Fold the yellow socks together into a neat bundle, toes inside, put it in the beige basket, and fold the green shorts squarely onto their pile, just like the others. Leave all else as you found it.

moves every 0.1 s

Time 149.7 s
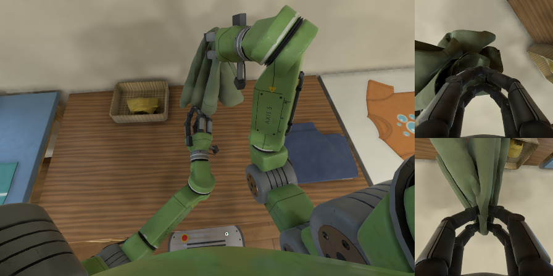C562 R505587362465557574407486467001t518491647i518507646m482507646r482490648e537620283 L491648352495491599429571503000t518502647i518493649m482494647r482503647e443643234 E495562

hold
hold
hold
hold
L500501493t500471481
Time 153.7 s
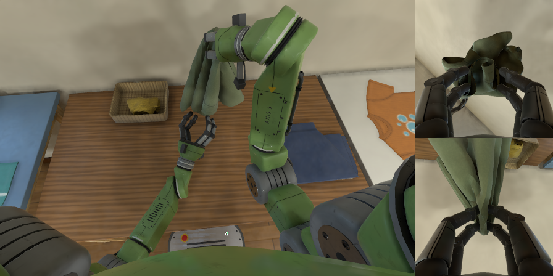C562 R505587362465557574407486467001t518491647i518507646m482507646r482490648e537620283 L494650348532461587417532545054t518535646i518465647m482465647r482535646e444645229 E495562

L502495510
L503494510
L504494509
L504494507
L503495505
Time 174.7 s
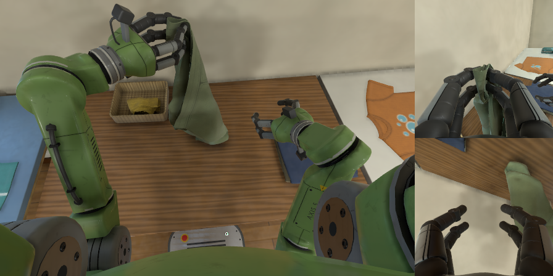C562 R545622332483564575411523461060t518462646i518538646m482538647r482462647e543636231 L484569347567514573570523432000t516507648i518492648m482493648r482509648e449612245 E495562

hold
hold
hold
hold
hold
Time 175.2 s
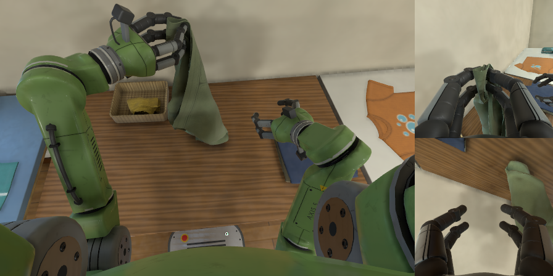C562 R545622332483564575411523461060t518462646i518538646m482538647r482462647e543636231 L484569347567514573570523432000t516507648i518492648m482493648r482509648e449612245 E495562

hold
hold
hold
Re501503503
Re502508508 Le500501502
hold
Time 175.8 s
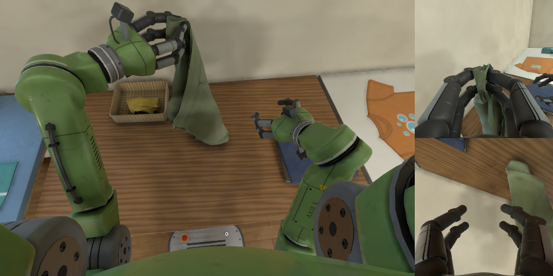C562 R545622332483564575411523461060t518462646i518538646m482538647r482462647e544637233 L484568347567514573570523432000t516507648i518492648m482493648r482509648e449612245 E495562

hold
hold
hold
hold
L500499500
L500499501 B498500500
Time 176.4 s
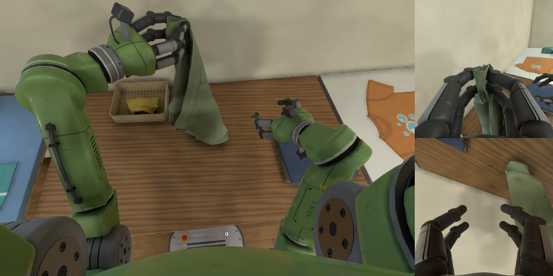C562 R545622332483564575411523461060t518462646i518538646m482538647r482462647e544637233 L484568347567514573570523432000t516507648i518492648m482493648r482509648e449611245 E495562

L500499502 B497500500
L500499503 B495501500
L500498504 B494501500
L500498505 B493501500
L500499506 B492501500
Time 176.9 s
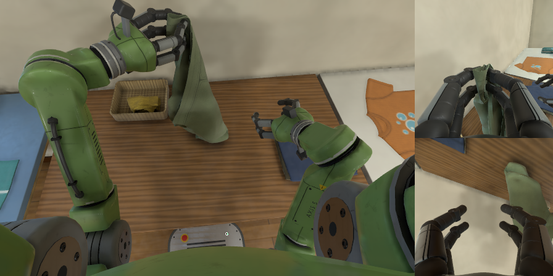C562 R545622332483564575411523461060t518462646i518538646m482538647r482462647e544637233 L484568350567514573570523432000t516507648i518492648m482493648r482509648e448611247 E495562

L501499508 B491501500
L501499509 B490501500
L501498509 B489501500
L500499510501500499500 B488502500
L500499511 B487502500
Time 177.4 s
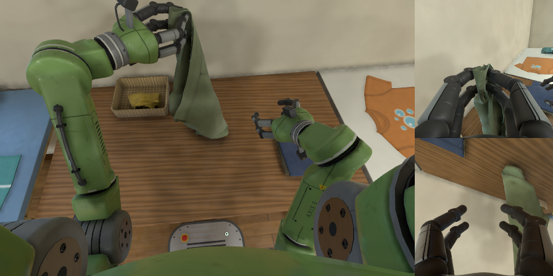C562 R545622332483564575411523461060t518462646i518538646m482538647r482462647e544637232 L484568355567514573570523432000t516507648i518492648m482493648r482509648e448610251 E495562

L500499512 B486502501
L500499513500500500500 B485502501
L501499514 B484502500
L501498514 B484502500
L501499515 B484502500
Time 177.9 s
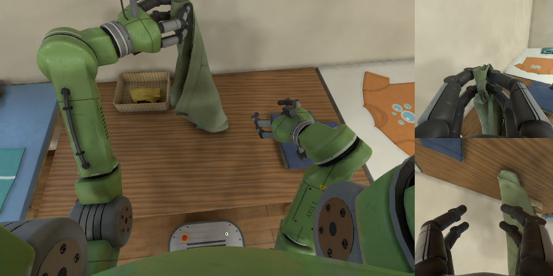C562 R545622332483564575411523461060t518462646i518538646m482538647r482462647e544637233 L485568364567514573569523432000t516507648i518492648m482493648r482509648e448609259 E495562

L500499516 B484502500
L500499516 B483502500
L501498515 B483503500
L501498515 B483503500
L500498515 B483502500
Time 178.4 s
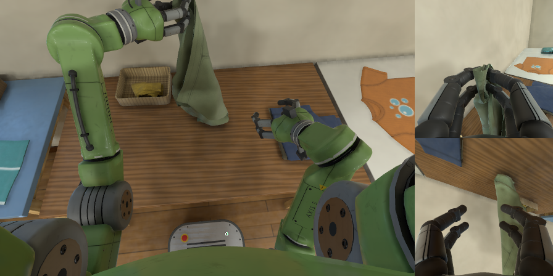C562 R545622332483564575411523461060t518462646i518538646m482538647r482462647e544637233 L485568373567514573569523432000t516507648i518492648m482493648r482509648e447607267 E495562

L500499516 B483502501
L501499515 B483502501
L501499515 B483502500
L501498515 B484502500
L501499514 B485502500
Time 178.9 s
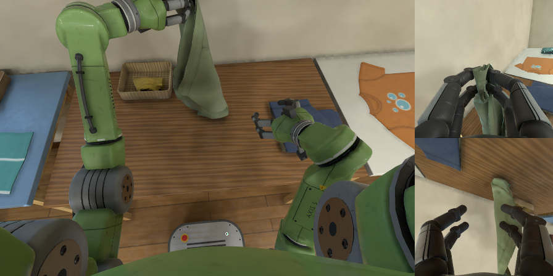C562 R545622332483564575411523461060t518462646i518538646m482538647r482462647e544637233 L486568383567514573569523432000t516507648i518492648m482493648r482509648e447604274 E495562

L500499513 B485502500
L500499513 B485502500
L500498512 B486502500
L500498511 B488502500
L500499510 B489502500
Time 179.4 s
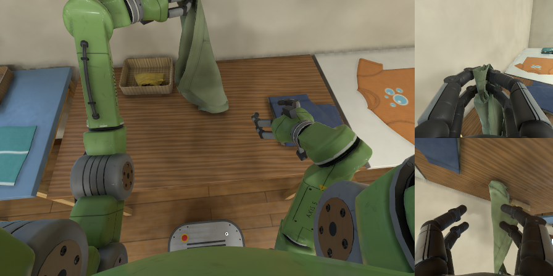C562 R545622332483564575411523461060t518462646i518538646m482538647r482462647e544637233 L486568390567513573569523432000t516507648i518492648m482493648r482509648e447602280 E495562

L500499510 B489501501
L500500509 B490501501
L501498506 B492501500
L501498505 B493501500
L500499505 B494501500
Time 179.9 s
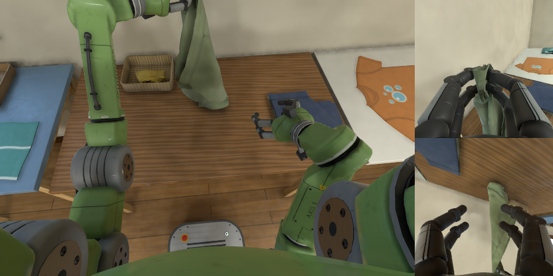C562 R545622332483564575411523461060t518462646i518538646m482538647r482462647e544637233 L486568395567513573569523432000t516507648i518492648m482493648r482509648e447600284 E495562

L500499504 B495501500
L500498502 B496500500
L500499501
hold
hold
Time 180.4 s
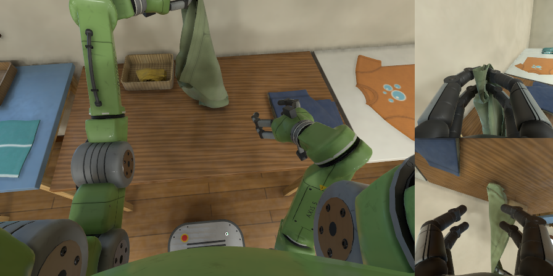C562 R545622332483564575411523461060t518462646i518538646m482538647r482462647e544637233 L487568397567513573570523432000t516507648i518492648m482493648r482509648e447600285 E495562

hold
hold
hold
hold
hold
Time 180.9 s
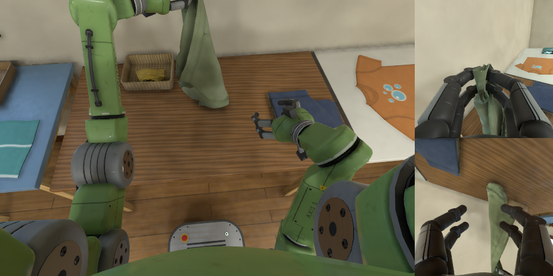C562 R545622332483564575411523461060t518462646i518538646m482538647r482462647e544637233 L487568397567513573570523432000t516507648i518492648m482493648r482509648e447600285 E495562

hold
hold
hold
hold
hold
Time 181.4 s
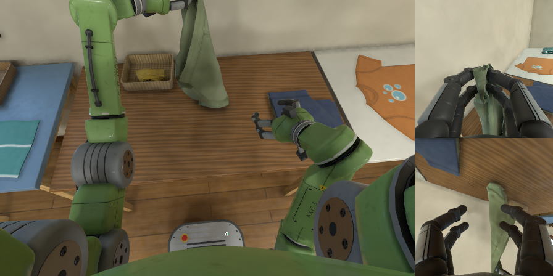C562 R545622332483564575411523461060t518462646i518538646m482538647r482462647e544637233 L486568397567513573570523432000t516507648i518492648m482493648r482509648e447600285 E495562

hold
hold
hold
hold
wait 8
R499500501501501501500t500504500i500496500m500496500r500504500 L500496499499499498500
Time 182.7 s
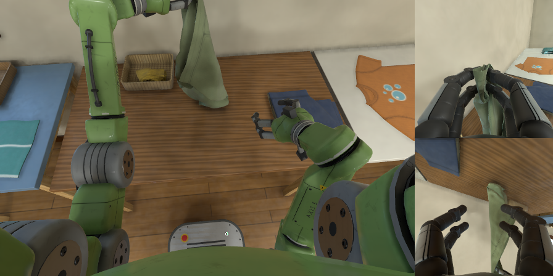C562 R545622332483564575411523461060t518462646i518538646m482538647r482462647e544637233 L486568397567513573570523432000t516507648i518492648m482493648r482509648e447600285 E495562

R497501504502502501500t500505500i500495500m500495500r500505500e501500496 L501492499498499496500
R495503507503502502500t500501500i500499500m500499500r500501500e502499492 L502488500496498494500
R494504509504503502500t500507499i500489498m500489498r500511498e502498489 L502486500495497492500
R492506512506504503500t500501500i500498500m500498500r500502500e505501489 L502483500494496490500
R490506514507505503500t500506499i500492499m500492499r500508499e507502490 L502481501493496489500
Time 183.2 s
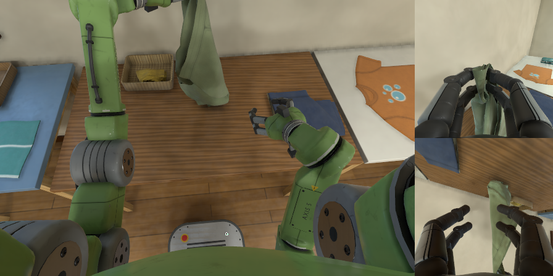C562 R543624336485560579409522465047t518468646i518531646m482531646r482469646e545638229 L487564398565512575574511434000t516507648i518492648m482493648r482509648e448597285 E495562

R489506514507505504500t500498501i500503501m500503501r500497501e508501491 L502481501492495488500
R488506514507505504500e509499492 L502482501492495488500e503494504
R487507513507505504500e510499493 L501484501492495488500e503497506
R486506513507505503500t500499500e511500496 L501484501492495488500e503496505
R486505512507505503500e511501499 L501485501493495488500
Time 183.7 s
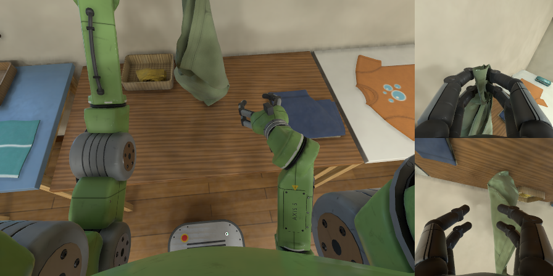C562 R536627345489549587404519478049t518467647i518533646m482532647r482468647e550637225 L488554399561510579579483441000t516507648i518492648m482493648r482509648e449594288 E495562

R485506512507505504500 L501486501493495488500
R484506511507504504500e506503501 L501488500493495488500e503498504
R484506511507504504500e508503505 L501488500493495488500e503499504
R483507510506504504500e507504507 L500490500494494488500
R482506510506503504500e505505509 L500490500495494488500
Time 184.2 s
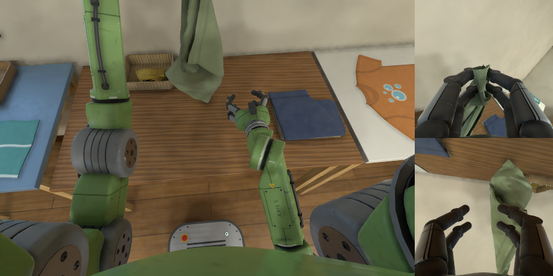C562 R528631352494538592402514488050t518467647i518533646m482532647r482467647e555639228 L488548401555508583578459453000t516507648i518492648m482493648r482509648e451591288 E495562

R481506510506503504500e503505511 L500491500495494489500
R480506509506503505500e501502507 L500491500494494489500e505500503
R479506509506503505500e502500505 L501491500494493489500e505501504
R479506509506503504500 L501492500495493488500e506499501
R478506509506503504500 L500493500495493488500
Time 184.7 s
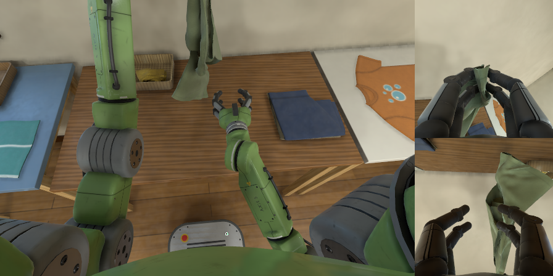C562 R517634358497527596400507495050t518467647i518533646m482532647r482467647e556640234 L488544402546506589572439467000t516506648i518492648m482493648r482509648e454591289 E495562

R477506508506503504500 L500494500495494489500
R478505507505503504500e497502509 L500493499495494490500t503469480e505500504
R481504505504502504500 L500497499496495491500
R485503503503502503500 L500497499497496493500
R490502501502501501500 L500498499498497496500
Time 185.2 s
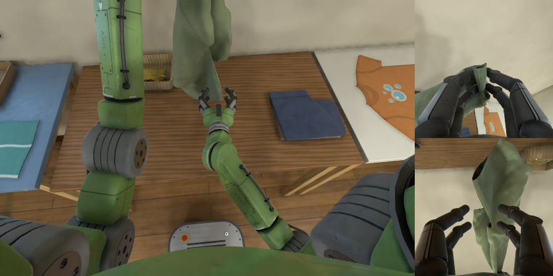C562 R508636362500519598400501500050t518467647i518533646m482532647r482467647e554642241 L488542403539506592563426478000t516506648i518492648m482493648r482509648e456591289 E495562

R495500500 L500497498499499498500
R498500499501500500500 L501498498500500499500
hold
L500499498
R501499499
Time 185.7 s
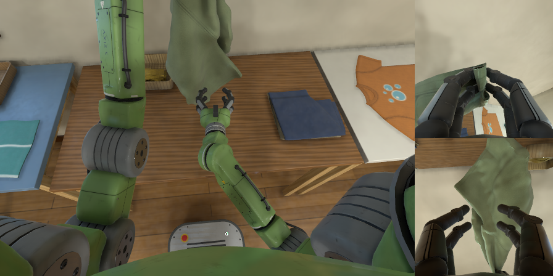C562 R505637362501517599400500501050t518467647i518533646m482532647r482467647e553643242 L488542403538507592562424481000t516506648i518492648m482493648r482509648e456590289 E495562

hold
R500499499
hold
hold
hold
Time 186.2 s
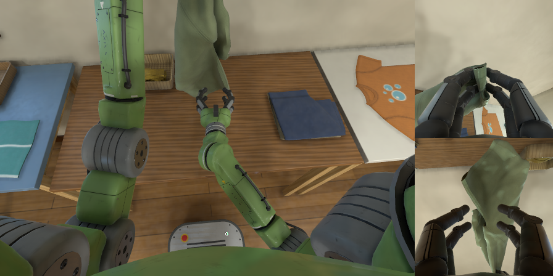C562 R506637363501517599400500501050t518467647i518533646m482532647r482467647e553643242 L488542403538507592562424481000t516506648i518492648m482493648r482509648e456590289 E495562

hold
hold
hold
hold
hold
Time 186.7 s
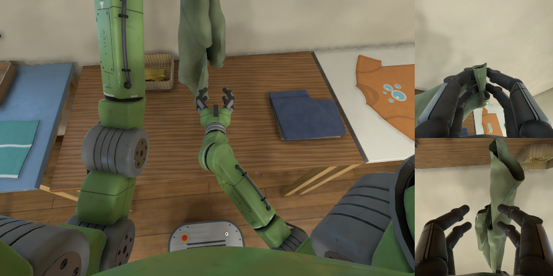C562 R506637363501517599400500501050t518467647i518533646m482532647r482467647e553643242 L488542403538507592562424481000t516506648i518492648m482493648r482509648e456590289 E495562

hold
hold
hold
hold
hold
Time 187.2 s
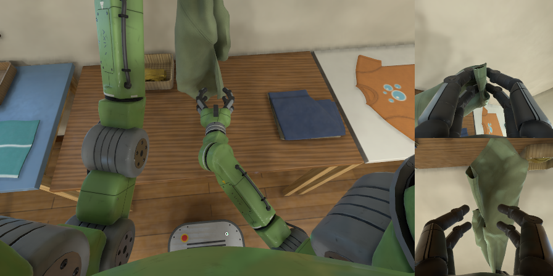C562 R506637363501517599400500501050t518467647i518533646m482532647r482467647e553643242 L488542403538507592562424481000t516506648i518492648m482493648r482509648e456590289 E495562

hold
hold
hold
hold
hold
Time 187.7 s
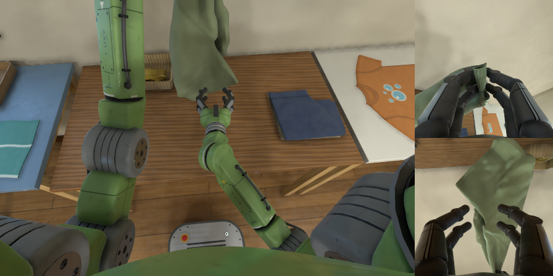C562 R506637363501517599400500501050t518467647i518533646m482532647r482467647e553643242 L488542403538507592562424481000t516506648i518492648m482493648r482509648e456590289 E495562

hold
hold
hold
hold
hold
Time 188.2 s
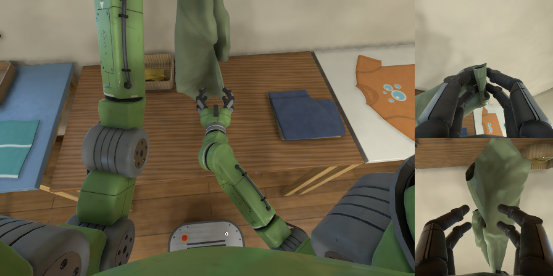C562 R506637363501517599400500501050t518467647i518533646m482532647r482467647e553643242 L488542403538507592562424481000t516506648i518492648m482493648r482509648e456590289 E495562

hold
hold
hold
hold
hold
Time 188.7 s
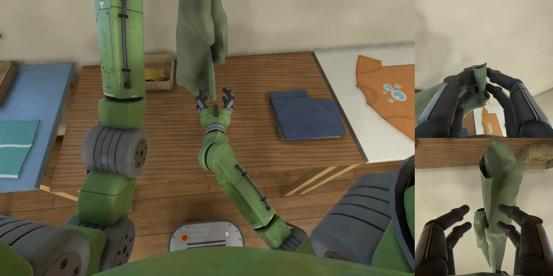C562 R506637363501517599400500501050t518467647i518533646m482532647r482467647e553643242 L488542403538507592562424481000t516506648i518492648m482493648r482509648e456590289 E495562

hold
hold
hold
hold
hold
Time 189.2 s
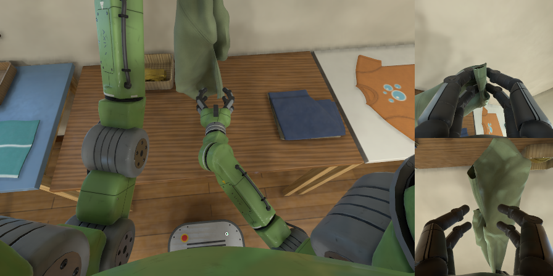C562 R506637363501517599400500501050t518467647i518533646m482532647r482467647e553643242 L488542403538507592562424481000t516506648i518492648m482493648r482509648e456590289 E495562

hold
hold
hold
hold
hold
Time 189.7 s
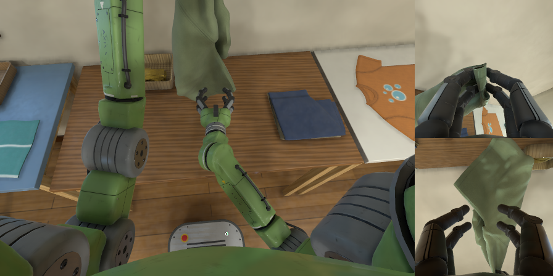C562 R506637363501517599400500501050t518467647i518533646m482532647r482467647e553643242 L488542403538507592562424481000t516506648i518492648m482493648r482509648e456590289 E495562

hold
hold
hold
hold
hold
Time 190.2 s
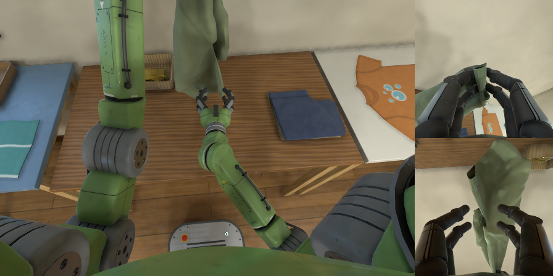C562 R506637363501517599400500501050t518467647i518533646m482532647r482467647e553643242 L488542403538507592562424481000t516506648i518492648m482493648r482509648e456590289 E495562

hold
hold
hold
hold
hold
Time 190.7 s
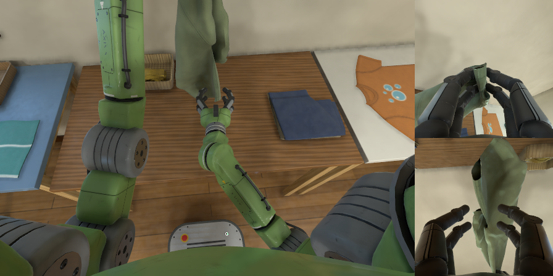C562 R506637363501517599400500501050t518467647i518533646m482532647r482467647e553643242 L488542403538507592562424481000t516506648i518492648m482493648r482509648e456590289 E495562

hold
hold
hold
hold
hold
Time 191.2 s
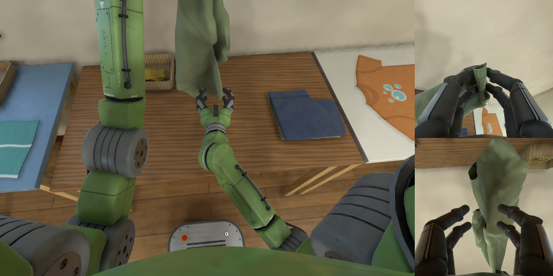C562 R506637363501517599400500501050t518467647i518533646m482532647r482467647e553643242 L488542403538507592562424481000t516506648i518492648m482493648r482509648e456590289 E495562

hold
hold
hold
hold
hold
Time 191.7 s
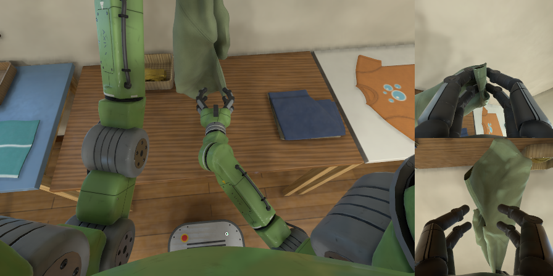C562 R506637363501517599400500501050t518467647i518533646m482532647r482467647e553643242 L488542403538507592562424481000t516506648i518492648m482493648r482509648e456590289 E495562

hold
hold
hold
hold
hold
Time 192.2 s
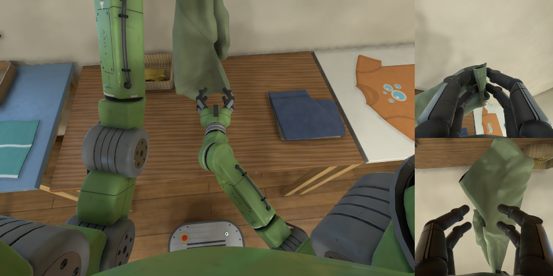C562 R506637363501517599400500501050t518467647i518533646m482532647r482467647e553643242 L488542403538507592562424481000t516506648i518492648m482493648r482509648e456590289 E495562

hold
hold
hold
hold
hold
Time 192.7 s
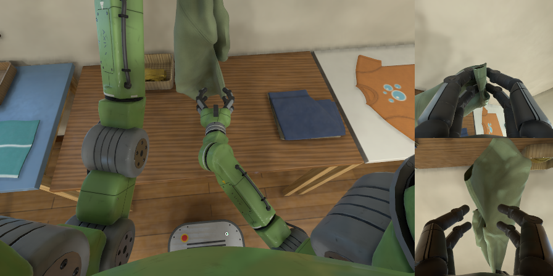C562 R506637363501517599400500501050t518467647i518533646m482532647r482467647e553643242 L488542403538507592562424481000t516506648i518492648m482493648r482509648e456590289 E495562

hold
hold
hold
hold
hold
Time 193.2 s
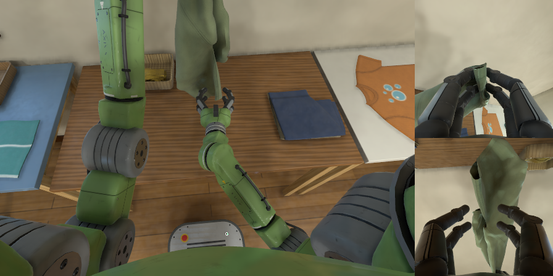C562 R506637363501517599400500501050t518467647i518533646m482532647r482467647e553643242 L488542403538507592562424481000t516506648i518492648m482493648r482509648e456590289 E495562

hold
hold
hold
hold
hold
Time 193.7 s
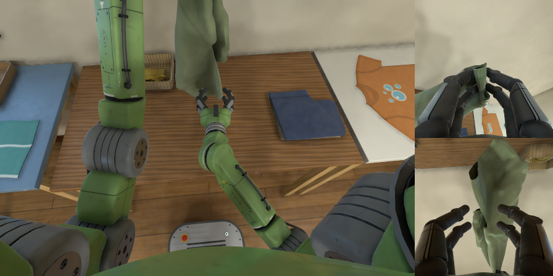C562 R506637363501517599400500501050t518467647i518533646m482532647r482467647e553643242 L488542403538507592562424481000t516506648i518492648m482493648r482509648e456590289 E495562

hold
hold
hold
hold
hold
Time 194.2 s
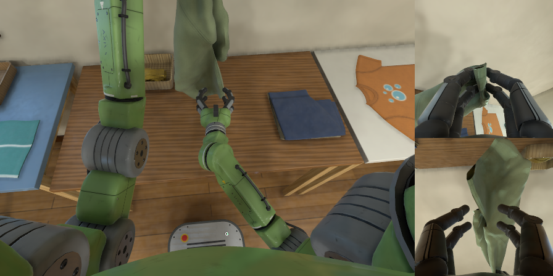C562 R506637363501517599400500501050t518467647i518533646m482532647r482467647e553643242 L488542403538507592562424481000t516506648i518492648m482493648r482509648e456590289 E495562

hold
hold
hold
hold
hold
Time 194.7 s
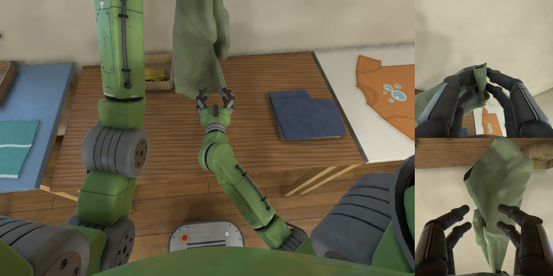C562 R506637363501517599400500501050t518467647i518533646m482532647r482467647e553643242 L488542403538507592562424481000t516506648i518492648m482493648r482509648e456590289 E495562

hold
hold
hold
hold
hold
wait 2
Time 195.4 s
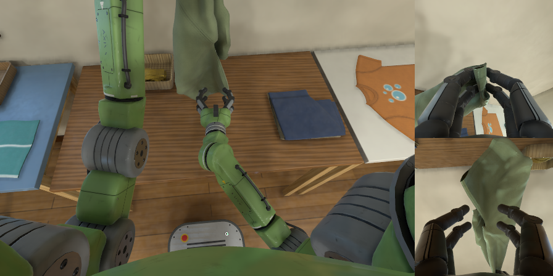C562 R506637363501517599400500501050t518467647i518533646m482532647r482467647e553643242 L488542403538507592562424481000t516506648i518492648m482493648r482509648e456590289 E495562

hold
hold
hold
hold
hold
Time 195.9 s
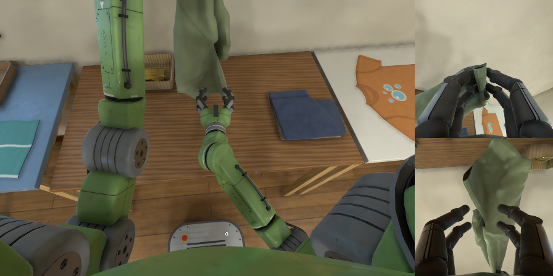C562 R506637363501517599400500501050t518467647i518533646m482532647r482467647e553643242 L488542403538507592562424481000t516506648i518492648m482493648r482509648e456590289 E495562

hold
hold
hold
hold
hold
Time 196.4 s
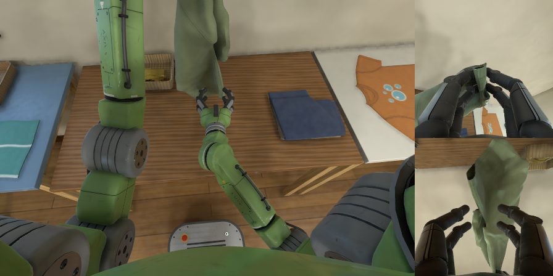C562 R506637363501517599400500501050t518467647i518533646m482532647r482467647e553643242 L488542403538507592562424481000t516506648i518492648m482493648r482509648e456590289 E495562

hold
hold
hold
hold
hold
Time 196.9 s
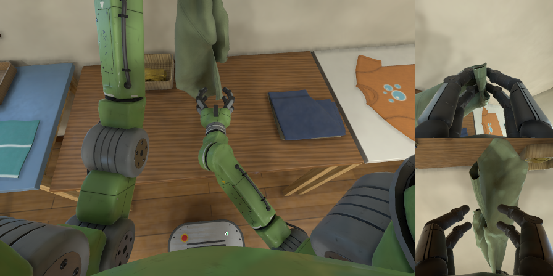C562 R506637363501517599400500501050t518467647i518533646m482532647r482467647e553643242 L488542403538507592562424481000t516506648i518492648m482493648r482509648e456590289 E495562

hold
hold
hold
hold
L500499498501500501500
L499499498501500502500
